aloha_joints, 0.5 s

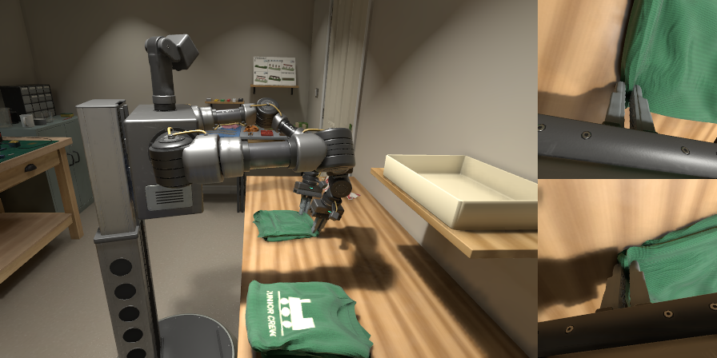R joints 95 13 -118 79 -56 27 75, 540 -86 19, -22 24 -94, -97 6 24, 8. L joints 98 4 -127 72 -49 36 -108, 553 61 20, -25 -21 -95, -97 7 24, 8. Torso joints 679. Base. Camera 75 -949 566, 29 89 -34, 95 -30 2
[1.714, 0.077, -2.225, 1.255, -0.851, 0.634, -1.889, 0.07, 1.662, 0.222, -2.060, 1.377, -0.971, 0.477, 1.316, 0.07, 0.679, 0.000, 0.000, 0.000]

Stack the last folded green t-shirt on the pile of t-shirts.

[1.759, 0.118, -2.186, 1.363, -0.866, 0.581, -1.837, 0.05, 1.697, 0.249, -2.028, 1.461, -0.990, 0.444, 1.361, 0.04, 0.679, 0.000, 0.000, 0.000]
